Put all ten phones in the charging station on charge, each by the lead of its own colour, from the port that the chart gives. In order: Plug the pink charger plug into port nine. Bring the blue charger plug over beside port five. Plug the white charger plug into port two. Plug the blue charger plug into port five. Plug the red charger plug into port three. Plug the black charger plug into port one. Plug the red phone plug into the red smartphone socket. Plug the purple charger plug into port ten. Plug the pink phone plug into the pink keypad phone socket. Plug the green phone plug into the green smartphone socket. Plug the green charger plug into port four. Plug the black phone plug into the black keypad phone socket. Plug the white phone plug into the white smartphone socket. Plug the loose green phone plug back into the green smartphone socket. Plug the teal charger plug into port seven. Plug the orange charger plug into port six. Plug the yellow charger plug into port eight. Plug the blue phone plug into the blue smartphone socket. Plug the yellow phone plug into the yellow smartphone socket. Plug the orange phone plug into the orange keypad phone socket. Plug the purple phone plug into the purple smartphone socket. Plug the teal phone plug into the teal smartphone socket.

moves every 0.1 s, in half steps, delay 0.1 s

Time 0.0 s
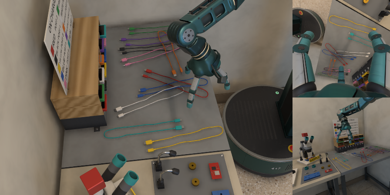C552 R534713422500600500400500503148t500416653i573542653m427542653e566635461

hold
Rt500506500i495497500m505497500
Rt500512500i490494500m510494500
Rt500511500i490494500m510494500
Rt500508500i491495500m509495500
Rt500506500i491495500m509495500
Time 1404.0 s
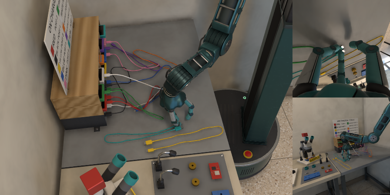C552 R517764425523595481569470434025t500486652i529517652m487507653e554714477

R499496512
R499492504
R500480500
R500470500
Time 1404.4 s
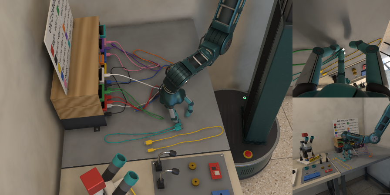C552 R516762427523595481568470433025t500486653i529517652m487507653e555714478

R500472500
R500482500
hold
hold
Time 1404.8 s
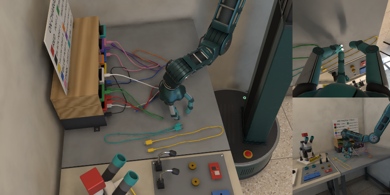C552 R516758427523595481569470433025t500486653i529517652m487507653e554714478

hold
hold
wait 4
R500506485
R502512471498500499500
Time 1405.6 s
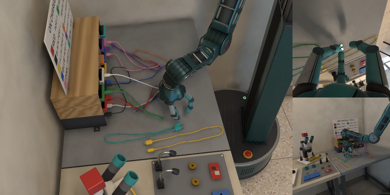C552 R516759426523595481569470434025t500486653i529517652m487507653e554713477

R502516465
R503516468
R502514480
R500514492
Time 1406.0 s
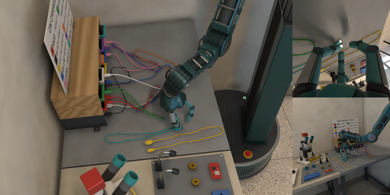C552 R517762420523595480569470434025t500486653i529517652m487507653e553711473

R500514500
R500512500
R499508502
R502506501
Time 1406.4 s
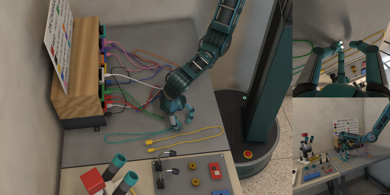C552 R517764420523595480568470434023t500488651i529517652m487507653e553711473

hold
R502504501
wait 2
R500504506
R501504511
R500504516
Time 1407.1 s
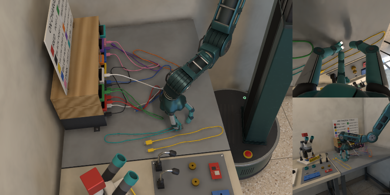C552 R517764421523595480569470434023t500489651i529517652m487507653e553712474

R500502521
R499502525
R497502524
R498502522
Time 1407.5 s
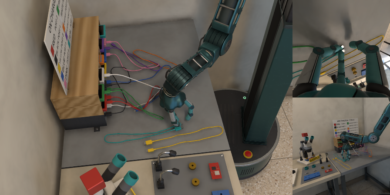C552 R516764425523595480568470434025t500486652i529517652m487507653e554713477

R499500518
R499496512
R499490502
R503478488
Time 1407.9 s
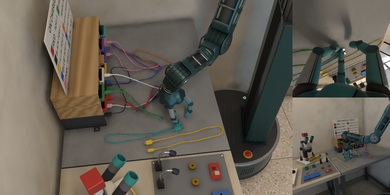C552 R516763427523595480568470434025t500486653i529517652m487507653e555714479

R506470479
R504478485
hold
R500500500
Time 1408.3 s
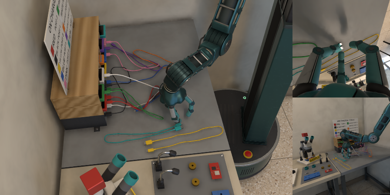C552 R517759425523595480568470434025t500486653i529517652m487507653e554713476

hold
hold
hold
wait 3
R486498482
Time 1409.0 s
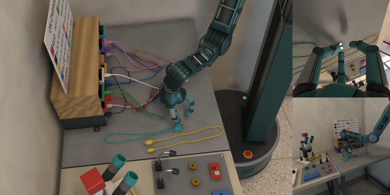C552 R517759425523595480568470434025t500486653i529517652m487507653e554713476

R475498464
R469498456
R470502458501500502500
R480516474
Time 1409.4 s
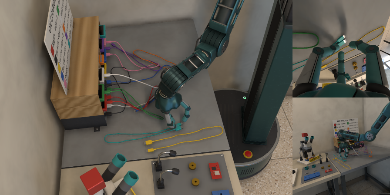C552 R510760416523596481569471434025t500486653i529517652m487507653e549707469

R494530492
R500530500
R501522504
R502512515
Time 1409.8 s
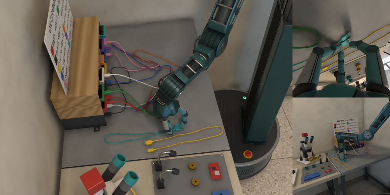C552 R510765415522596481569471434025t500486653i529517652m487507653e548706468

R504504528
R506502537
R505502535
R503500518
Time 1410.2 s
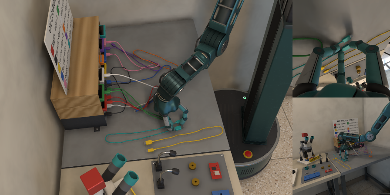C552 R511765422522596481569471434024t500487652i529517652m487507653e550710473

R501496498
R497482487
R497470487
R500466492
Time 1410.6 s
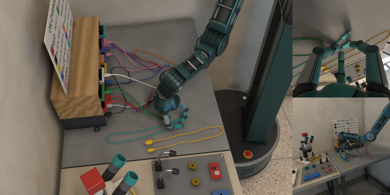C552 R511762420522596481569471434025t500486652i529517652m487507653e550709472

R501470498
R500482500
hold
hold
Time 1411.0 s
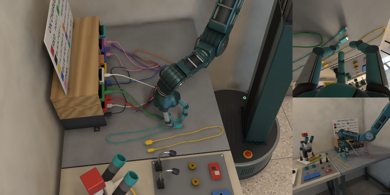C552 R511758420522596481569471434025t500486652i529517652m487507653e549709471

hold
R498500485513500497500
R496498470528500497500
R496496462534500499500
R497498466532500499500
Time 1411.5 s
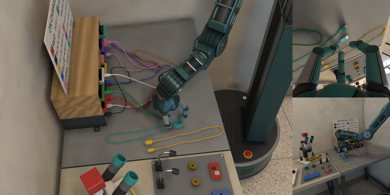C552 R510758415524597496568480430025t500486652i529517652m487507653e545699460

R500498479521500498500
R500498492511498499500
hold
R499498502499500502500
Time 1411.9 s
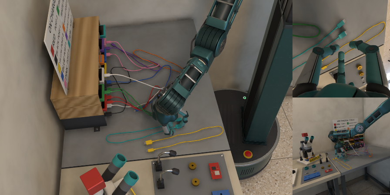C552 R510758413525597507569487429025t500486652i529517652m487507653e543690452

hold
hold
hold
hold
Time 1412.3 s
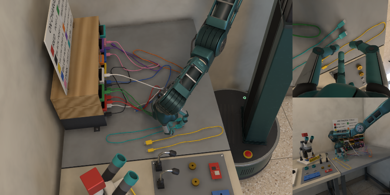C552 R510758413524597506569488428025t500486652i529517652m487507653e543691452

hold
hold
hold
hold
Ri498499500
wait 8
R503510511496500505500
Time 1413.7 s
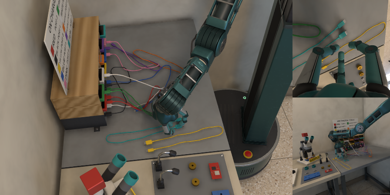C552 R510758413524597506569487428023t500486652i527516652m487507653e543691452

R506520523493500510500
R510526532492500512500
R508524529492498512500
R507524519493500517500
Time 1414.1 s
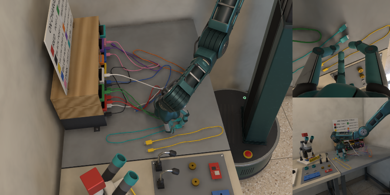C552 R511762418516599501570489429023t500486652i527516652m487507653e549702461

R505522505495500519500
R502518499496500513500
R500512500
R498510499
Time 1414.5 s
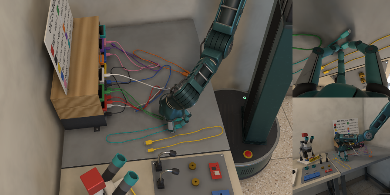C552 R512765419507600498571494430024t500486652i528516652m487507653e553706465

R498510499i498499501
R498510499
Ri499499501
hold
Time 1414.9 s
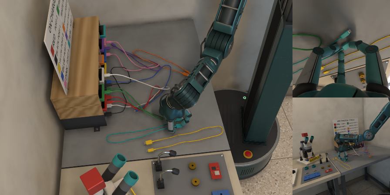C552 R512766419507600498571494430024t500486652i528516652m487507653e553706464

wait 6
R498504499501500498500
R498498499502500494500
R500496500
R503498503
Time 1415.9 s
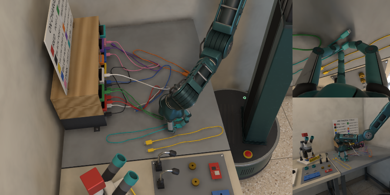C552 R512765419510599499571492430023t500486652i527516653m487507653e552705464

R505504504499500504500
R504508501498500506500
R500508500498500506500
R498510499
